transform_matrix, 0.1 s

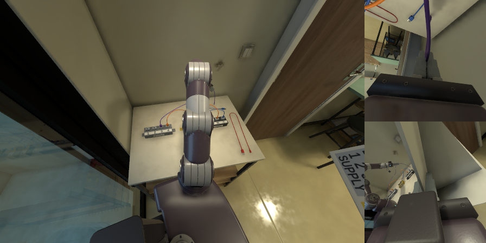R 468 -265 334, 43 88 -22, 72 -48 -49, 7. L 397 672 190, 69 10 -71, -14 99 0, 6. Base. Head 70 52. Camera -32 71 741, 21 58 -79, 94 -34 0
right matrix: 0.538 0.725 0.431 0.468 -0.053 -0.481 0.875 -0.265 0.841 -0.493 -0.221 0.334; gripper: 0.007
left matrix: -0.707 -0.140 0.693 0.397 -0.100 0.990 0.097 0.672 -0.700 -0.001 -0.715 0.190; gripper: 0.006
base: 0.000 0.000 0.000
head: 1.221 0.907

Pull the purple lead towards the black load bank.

right matrix: 0.529 0.730 0.433 0.468 -0.063 -0.475 0.878 -0.265 0.846 -0.492 -0.205 0.335; gripper: 0.000
left matrix: -0.706 -0.141 0.694 0.397 -0.103 0.990 0.097 0.673 -0.700 -0.003 -0.714 0.190; gripper: 0.000
head: 1.219 0.908
